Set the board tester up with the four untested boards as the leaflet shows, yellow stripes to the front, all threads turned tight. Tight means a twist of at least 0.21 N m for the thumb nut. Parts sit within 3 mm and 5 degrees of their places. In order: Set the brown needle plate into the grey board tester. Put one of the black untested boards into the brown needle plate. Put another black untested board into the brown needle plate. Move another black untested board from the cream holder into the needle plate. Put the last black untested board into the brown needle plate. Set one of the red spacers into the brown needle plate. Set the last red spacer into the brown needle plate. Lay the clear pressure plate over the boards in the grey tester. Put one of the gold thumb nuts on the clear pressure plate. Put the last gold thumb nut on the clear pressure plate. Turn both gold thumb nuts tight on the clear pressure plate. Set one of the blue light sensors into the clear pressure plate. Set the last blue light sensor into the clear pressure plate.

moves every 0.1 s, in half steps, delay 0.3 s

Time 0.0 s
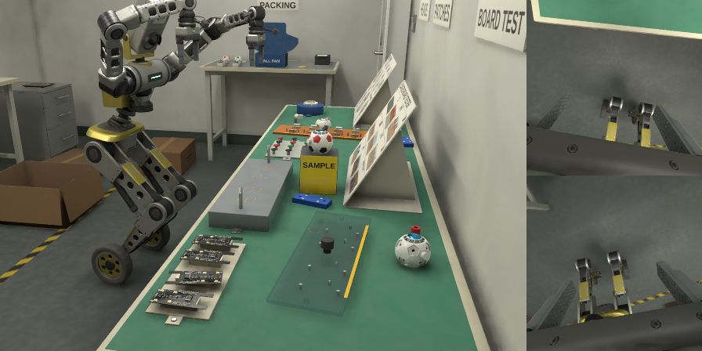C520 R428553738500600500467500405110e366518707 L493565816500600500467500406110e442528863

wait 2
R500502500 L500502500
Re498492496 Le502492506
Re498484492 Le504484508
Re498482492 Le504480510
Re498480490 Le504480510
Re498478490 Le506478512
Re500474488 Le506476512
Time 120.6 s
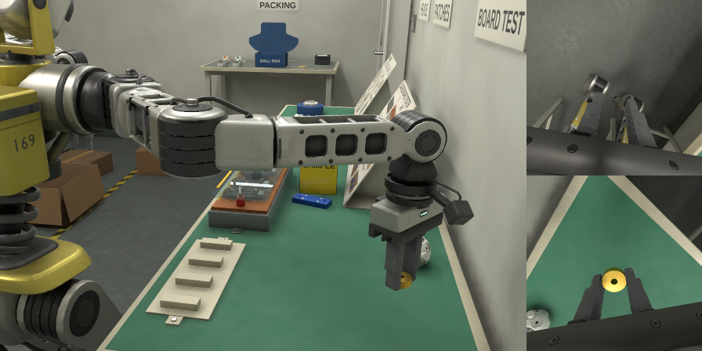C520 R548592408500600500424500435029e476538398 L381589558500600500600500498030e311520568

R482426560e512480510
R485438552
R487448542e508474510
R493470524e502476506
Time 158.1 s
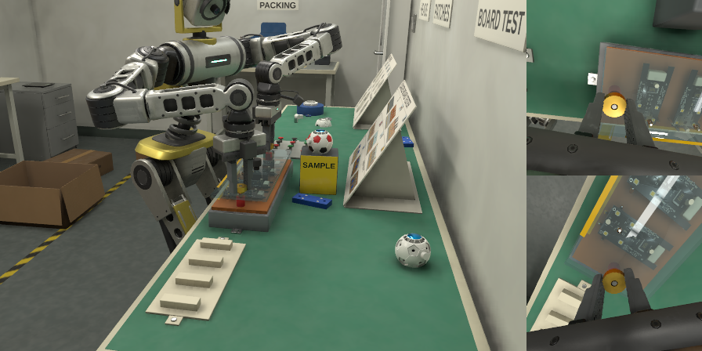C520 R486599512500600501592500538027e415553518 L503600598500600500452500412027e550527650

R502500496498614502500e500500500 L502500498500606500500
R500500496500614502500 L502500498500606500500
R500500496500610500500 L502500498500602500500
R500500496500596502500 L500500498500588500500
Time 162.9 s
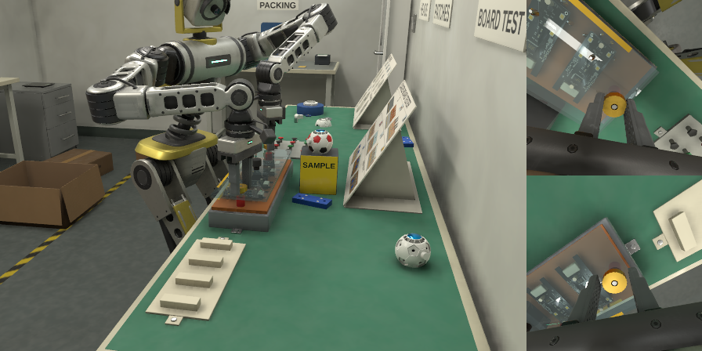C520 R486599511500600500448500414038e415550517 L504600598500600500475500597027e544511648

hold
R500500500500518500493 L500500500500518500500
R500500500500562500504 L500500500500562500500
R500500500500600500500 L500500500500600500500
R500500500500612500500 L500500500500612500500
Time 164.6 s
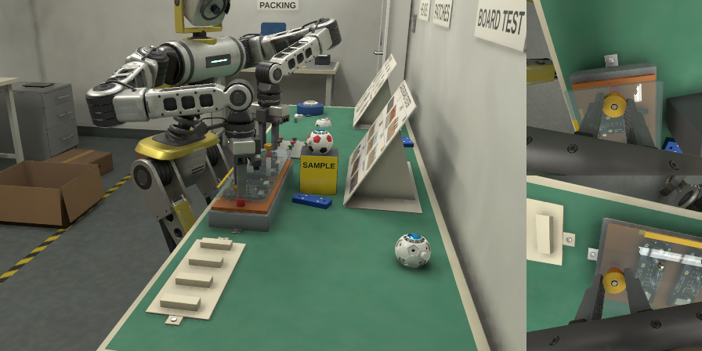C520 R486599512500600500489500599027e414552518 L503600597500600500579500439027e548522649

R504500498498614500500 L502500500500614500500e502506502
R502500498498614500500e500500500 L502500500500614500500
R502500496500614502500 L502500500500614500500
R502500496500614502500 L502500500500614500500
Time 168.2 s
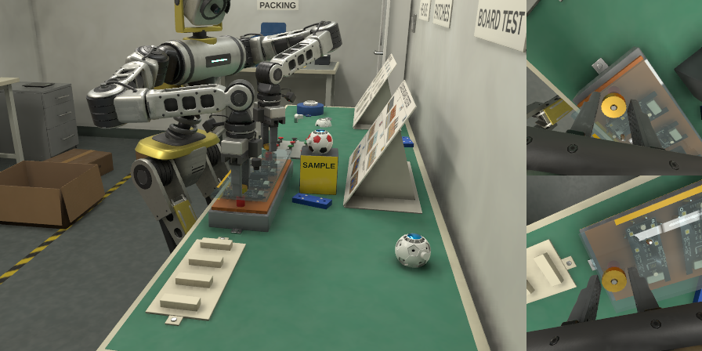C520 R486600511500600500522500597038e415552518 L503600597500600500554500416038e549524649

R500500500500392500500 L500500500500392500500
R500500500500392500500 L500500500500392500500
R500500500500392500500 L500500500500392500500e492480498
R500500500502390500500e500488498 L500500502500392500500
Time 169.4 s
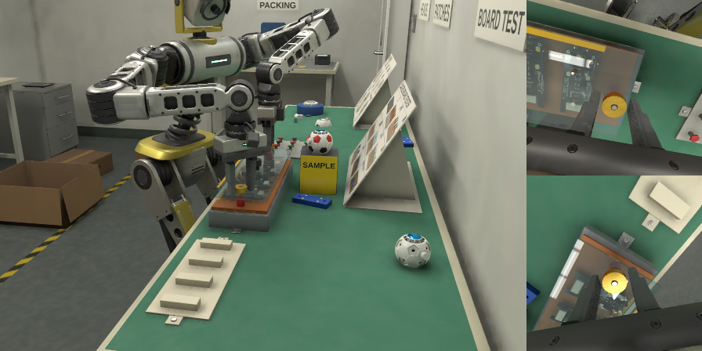C520 R486600511500600500422500437038e415550517 L503600598500600500509500600038e545515648

R500500500500492500500
hold
R500500500500504500493 L500500500500504500493
R500500500500540500504 L500500500500540500504
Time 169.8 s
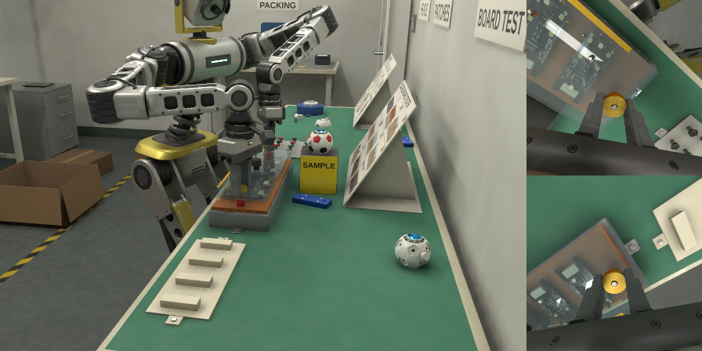C520 R486600511500600500448500415027e415550517 L503600598500600500476500597027e544513648

R500500500500584500500 L500500500500584500500e506510502
R500500500500608500500 L500500500500608500500
R500500500500614500500 L500500500500612500500
R500500500500614500500 L500500500500614500500
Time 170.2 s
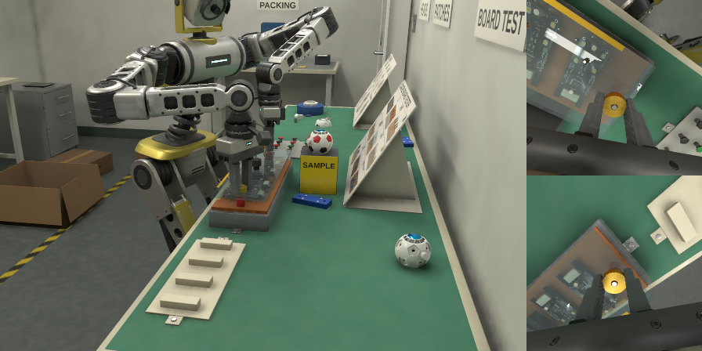C520 R486600511500600500431500428027e415550517 L503600598500600500497500600027e545514648

R500500500500612500500 L500500500500614500500
R502500500500612500500 L500500500500614500500
R502500500500614500500 L500500500500614500500e504510502
R502500500500614500500e500500500 L500500500500614500500
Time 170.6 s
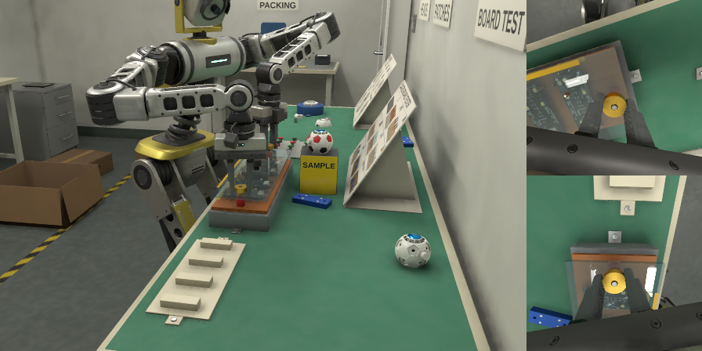C520 R486600511500600500400500505027e415551518 L503600597500600500574500568027e547517648

R502500500500614500500 L500500500500614500500
R502500500500614500500 L500500500500612500500
R502500500500614500500 L502500500500612500500
R504500500500614500500 L502500500500614500500
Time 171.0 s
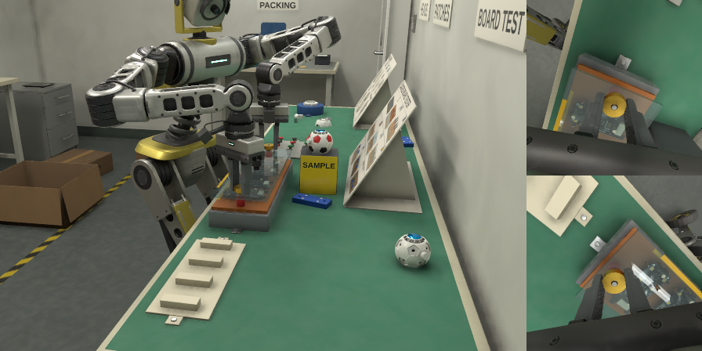C520 R486600511500600500439500579027e414551518 L503600597500600500599500487027e548520649

R504500498500614500500 L502500500500614500500
R504500498500614500500 L502500500500614500500e502504502
R504500498500614500500e500498500 L502500500500614500500
R502500498498614500500 L502500500500614500500
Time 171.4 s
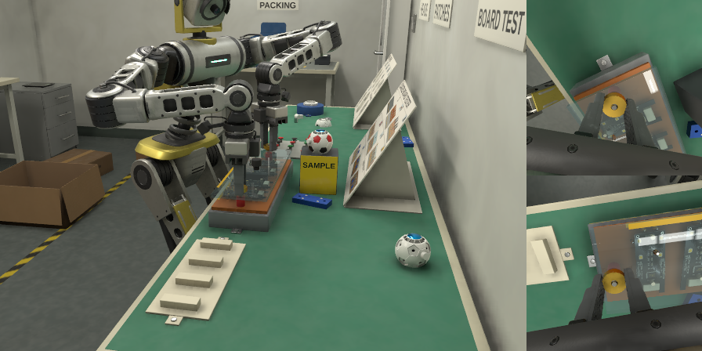C520 R486600512500600500521500598027e414552518 L503600597500600500555500417027e549524649

R502500498498614502500 L502500500500614500500
R502500496500614502500 L502500500500614500500
R502500496500614500500 L502500500500614500500
R502500496498614500500 L502500500500614500500
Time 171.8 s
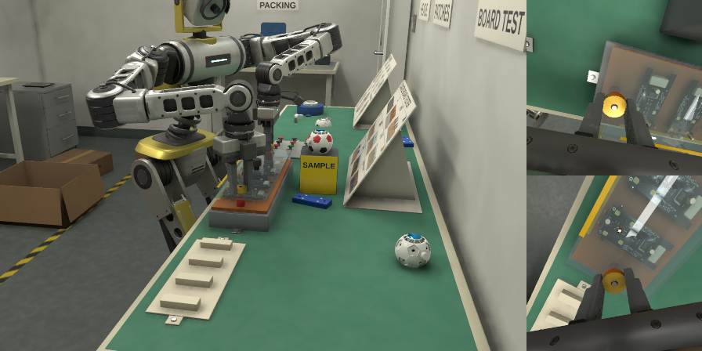C520 R486600512500600500588500548027e414552518 L503600598500600500472500404027e550525649

R502500496498614502500 L502500500500614500500
R500500496500614502500 L502500498500612500500e500504500
R500500496500614500500e502496498 L502500498500612500500
R500500498500602500500 L502500498500602500500
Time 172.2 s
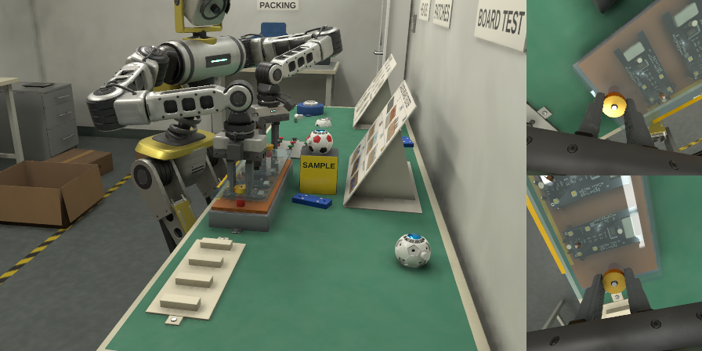C520 R486600512500600500593500464027e415554518 L503600598500600500409500459027e550528650

R500500498500586502500 L500500498500586500500
R500500498500554502500 L500500498500554500500
R500500498500520500500
hold
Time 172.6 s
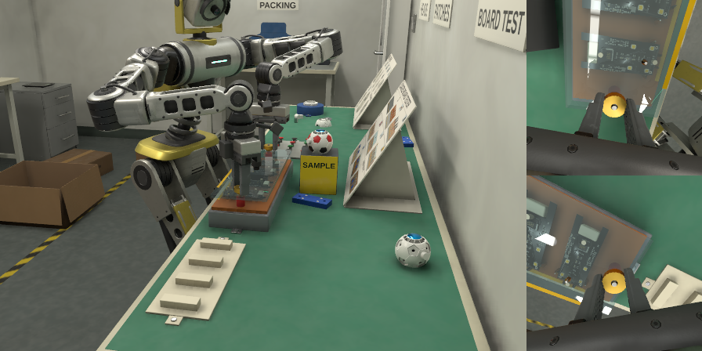C520 R486600512500600500532500405027e415554518 L503600598500600500410500544027e551530650

L500500498500500500500
hold
R500500498500500500511 L500500498500500500511
hold
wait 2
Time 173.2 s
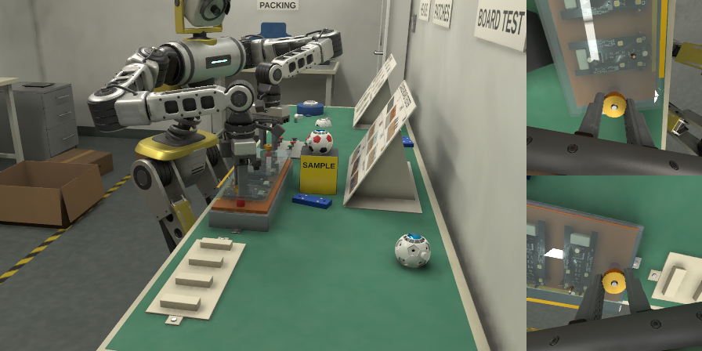C520 R486600512500600500524500403027e415554518 L503600598500600500414500552027e551530650

R500500500500498500500 L500500502500496500500
R500500500500468500500 L500500502500462500500e500494500
R500500500500430500500 L500500500500420500500
R500500500500412500500 L500500500500398500500
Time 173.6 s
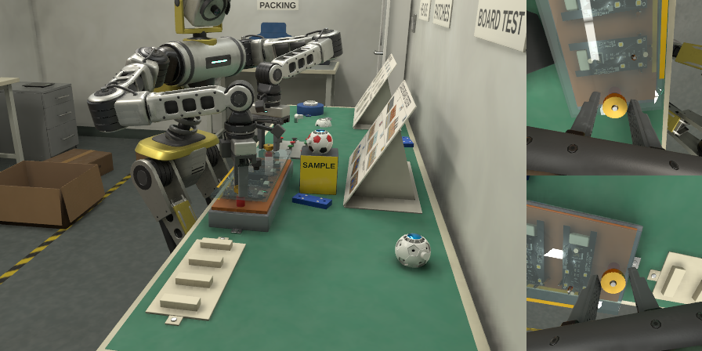C520 R486600511500600500524500403038e415554518 L503600597500600500414500552038e551530650

R500500500500408500500 L500500500500392500500e498490500
R500500500500408500500 L500500500500390500500
R500500500500408500500 L498500500500392500500
R500498500500406500500 L500500500500392500500
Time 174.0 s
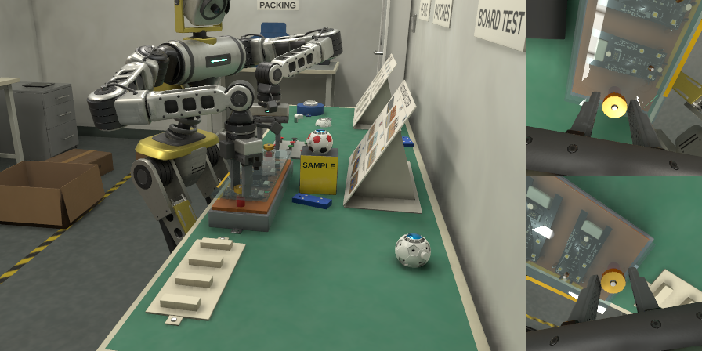C520 R486600511500600500562500422038e415553518 L503600597500600500400500504038e550529650

R500500500500406500500 L500500500500392500500e498488500
R500500502500408500500 L500500500500392500500
R500500502502408500500 L500500500500392500500
R500500500502408500500 L500500500498392500500
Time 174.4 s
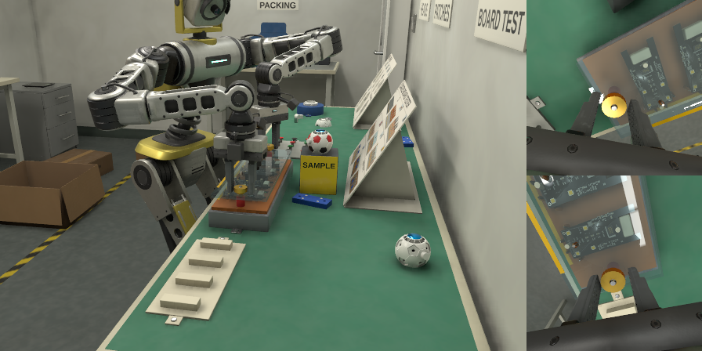C520 R486600511500600500598500481038e415553518 L503600598500600500430500429038e550528649

R500500500500406500500 L500500500498390500500
R500500500500406498500 L500500500500390500500e498488500
R500500500500408498500 L500500500500392500500
R500500500500408500500 L500500500500392500500
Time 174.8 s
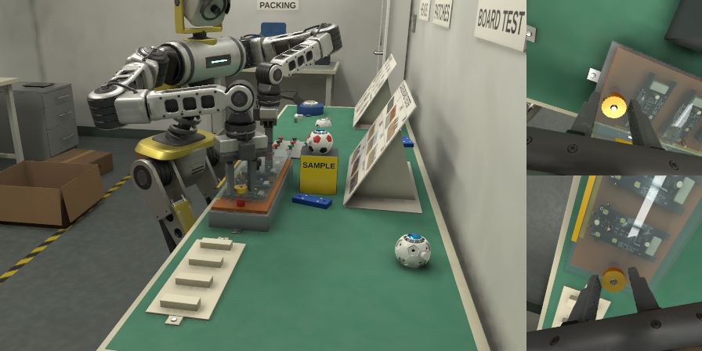C520 R486600511500600500587500549038e415553518 L503600597500600500505500400038e549526649

R500500500500408500500 L500500500500392500500e496484500
R500500500500408500500 L500500500500392500500
R500500500500406500500 L500498500500392500500
R500500500500406500500 L500498500500392500500
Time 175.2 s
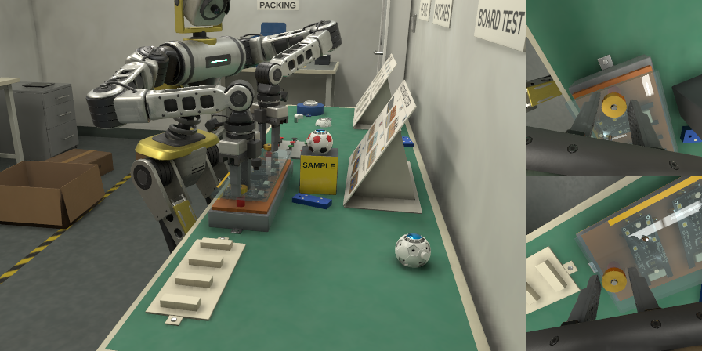C520 R486600511500600500534500594038e415552518 L503600598500600500577500436038e549524649

R500500500500408500500 L500500500500392500500
R500500500500408500500 L500502500500392500500
R500500500500408500500e498490498 L500500500500392500500e492482496
R500500500502408500500 L500500500500392500500
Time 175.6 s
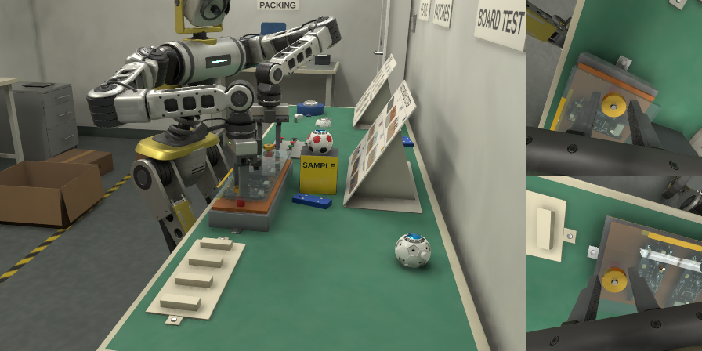C520 R486600511500600500464500593038e415552518 L504600598500600500599500513038e548520649

R500500498502406500500 L500500500500392500500
R500500500500406500500 L500500500500390500500
R500500500500410500500 L500500500500392500500
R498500500500430500500 L500500500500418500500e492484498
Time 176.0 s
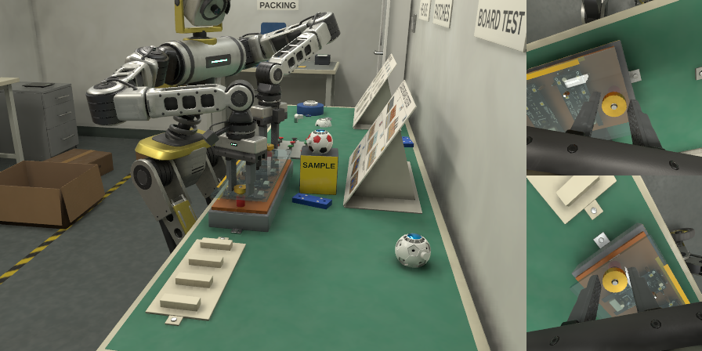C520 R486600511500600500412500548038e415551518 L503600597500600500558500582038e546517648

R500500500500456500483 L500500500500450500483
R500500500500480500500 L500500500500476500500
hold
hold
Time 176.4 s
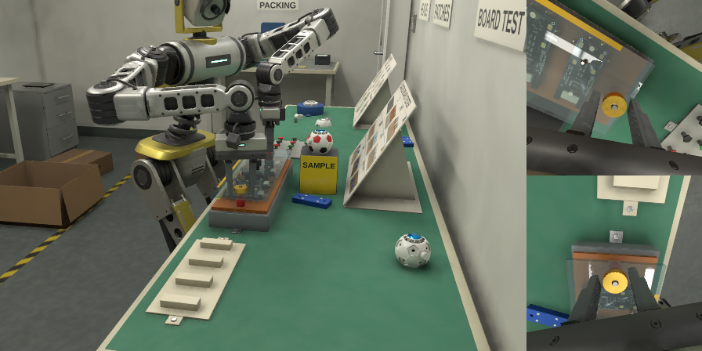C520 R486600511500600500401500485038e415550518 L504600597500600500486500599038e545514648

R500500500500502500493 L500500500500504500500
R500500500500528500504 L500500500500540500493
R502500500500560500500 L500500500500584500504
R502500500500576500500 L500500500500606500500
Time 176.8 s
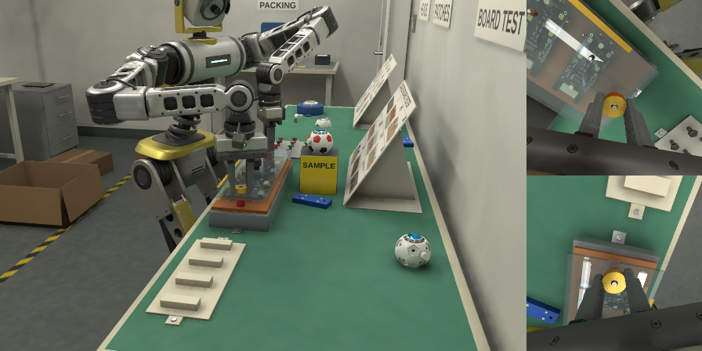C520 R486600511500600500403500477027e415550518 L503600598500600500476500597027e545513648

R502500500500580500500 L500500500500612500500
R502500500500582500500 L500500500500614500500e506512502
R502500500500582500500 L500500500500614500500
R502500500500582500500 L500500500500612500500
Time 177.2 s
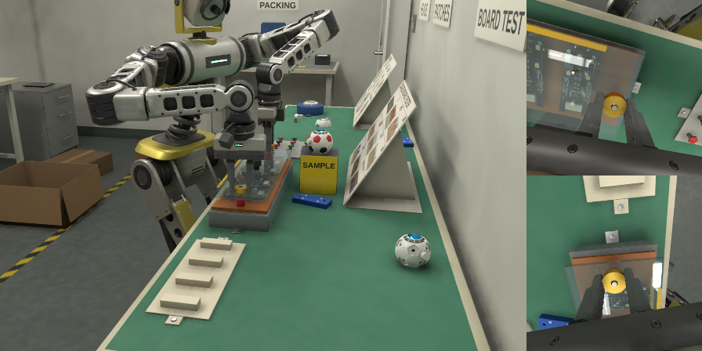C520 R486600511500600500401500514027e415551518 L503600598500600500528500596027e546516648

R502500500500582500500 L500500500500612500500
R502500500500582500500 L500500500500614500500
R502500500500580500500 L500500500500614500500
R502500500500580500500 L500500500500614500500e504506502
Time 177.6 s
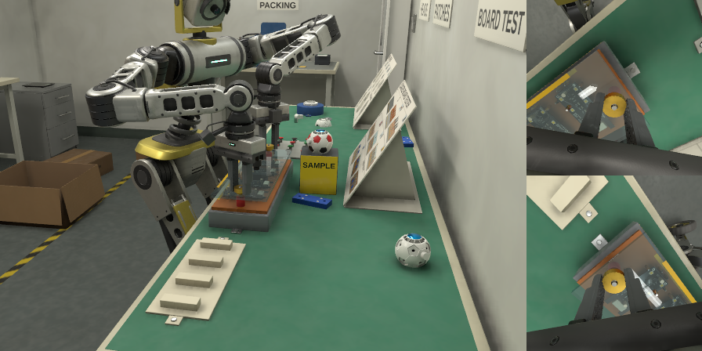C520 R486600511500600500427500569027e414551518 L503600597500600500591500541027e547520649

R502500498500582500500 L502500500500614500500
R502500498500582500500 L502500500500612500500
R504500498500582502500 L502500500500612500500
R502500498500582502500e504494498 L502500500500614500500
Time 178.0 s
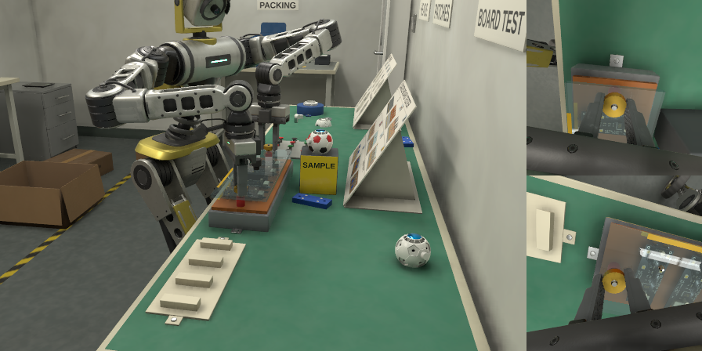C520 R486600512500600500480500598027e414552518 L503600597500600500591500457027e549523649

R502500498498582500500 L502500500500614500500
R502500498498582500500 L502500500500612500500e502504502
R502500498498582500500 L502500500500612500500
R502500498498582500500 L502500500500614500500
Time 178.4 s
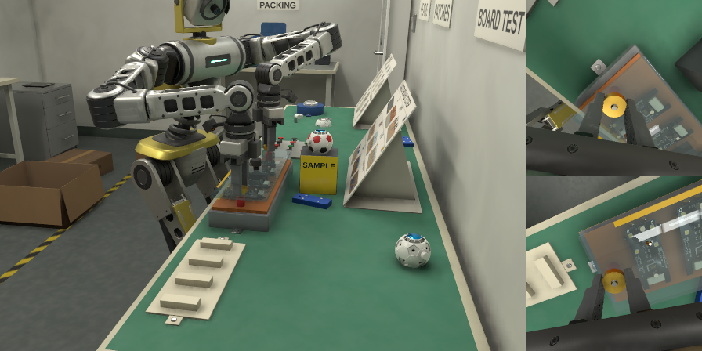C520 R486600512500600501548500588027e415552518 L503600598500600500516500401027e550526649

R502500498498580500500 L502500500500612500500
R502500498498572500500 L502500500500602500500
R502500496498562502500 L502500498500588500500
R502500496500552502500 L502500498500572500500e500498500
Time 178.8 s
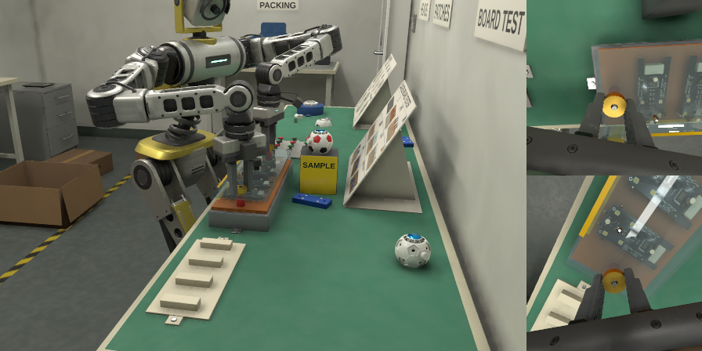C520 R486600512500600501586499550027e415552518 L503600598500600500444500417027e550527650

R502500496500544500500 L502500498500558500500
R502500498498538500500 L502500498500548500500
R502500498498532500500 L502500500500540500500
R502500498500522500500 L502500498500526500500
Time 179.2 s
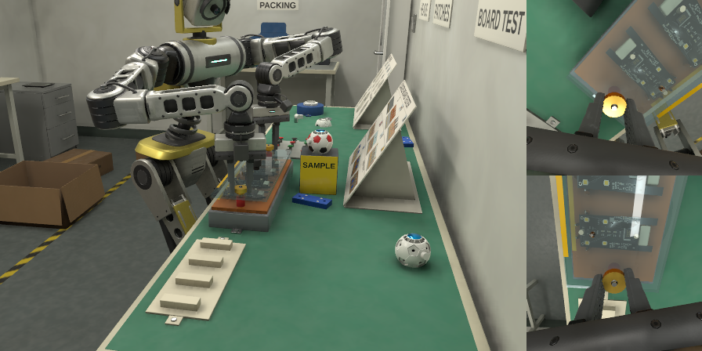C520 R486600512500600501600500506027e415553518 L503600598500600500405500470027e550528650

hold
hold
L500500500500500500500
hold
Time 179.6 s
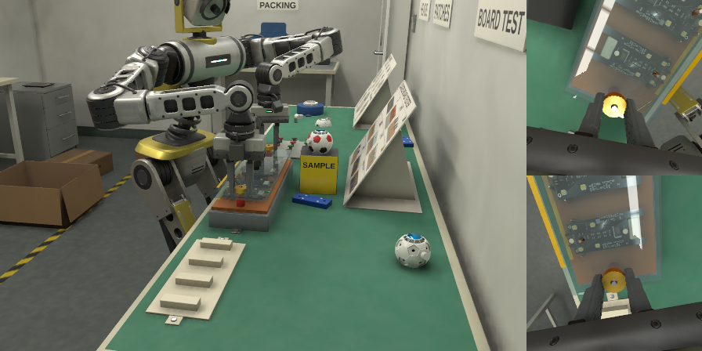C520 R486600511500600500599500484028e415553518 L503600598500600500400500498027e550529650

hold
hold
R502500500500502500512 L500500500500500500513
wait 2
L500500500
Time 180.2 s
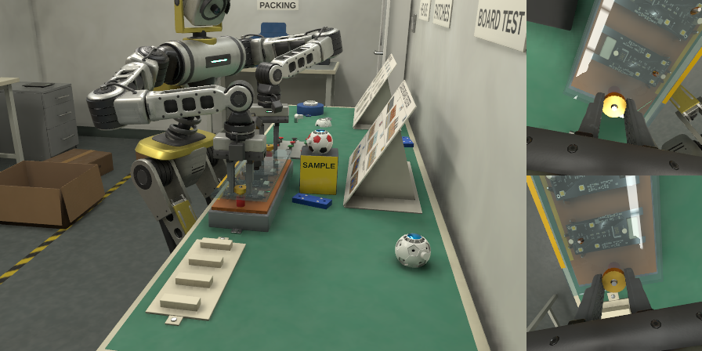C520 R486600511500600500599500484028e415553518 L503600598500600500400500499028e550529650

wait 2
R500480500 L502480500500502500500
R504460502500502500500 L506458502
R520454515502504500500 L520448515500494500500
R537462527502508500523 L537450527500486500523
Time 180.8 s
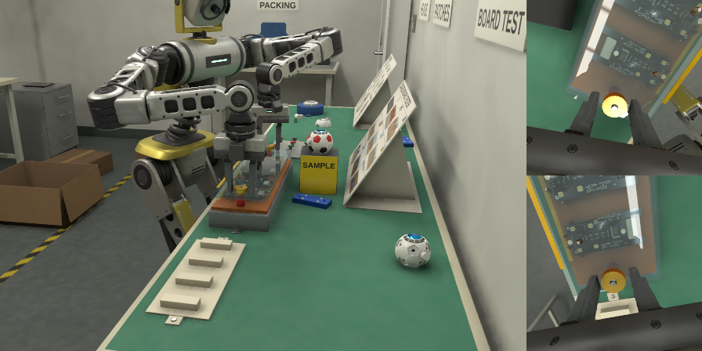C520 R486600511500600500599500483040e415553518 L503600598500600500400500499040e550529650

R555480537502512500500 L563460544498478500500
R569496546504516498532 L585472558496472500538
R587510558506520498500 L596482564494468498500
R598518567506522498523 L602486569492466498523e513502628
